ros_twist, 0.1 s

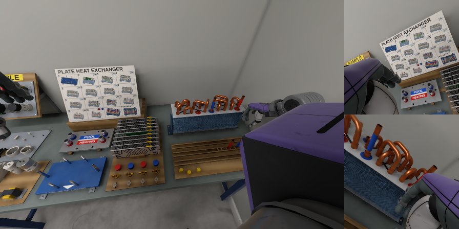R 281 -538 187, 2 0 -100, 94 -34 2, 24, tips 15 27 124, 24 67 125, 6 66 125, -10 40 66. L 408 168 444, 0 0 -100, -100 0 0, 96, tips 15 12 123, 21 -106 124, 4 -106 125, -13 -107 122. Base. Head -27 44. Camera 102 -37 609, 64 -33 -70, -46 -89 0

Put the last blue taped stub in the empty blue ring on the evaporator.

right_twist: {linear: {x: -0.086, y: 0.048, z: -0.178}, angular: {x: 0.00, y: 0.00, z: 0.00}}
right_gripper: {position: 0.024}
right_thumb: {thumb_x: 0.000, thumb_y: 0.000, thumb_z: 0.000}
right_index: {index_x: 0.000, index_y: 0.000, index_z: 0.000}
right_middle: {middle_x: 0.000, middle_y: 0.000, middle_z: 0.000}
right_ring: {ring_x: 0.000, ring_y: 0.000, ring_z: 0.000}
left_twist: {linear: {x: 0.000, y: 0.000, z: 0.000}, angular: {x: 0.00, y: 0.00, z: 0.00}}
left_gripper: {position: 0.096}
left_thumb: {thumb_x: 0.000, thumb_y: 0.000, thumb_z: 0.000}
left_index: {index_x: 0.000, index_y: 0.000, index_z: 0.000}
left_middle: {middle_x: 0.000, middle_y: 0.000, middle_z: 0.000}
left_ring: {ring_x: 0.000, ring_y: 0.000, ring_z: 0.000}
cmd_vel: {linear: {x: 0.000, y: 0.000}, angular: {z: 0.00}}
head: {pan: 0.00, tilt: 0.00}
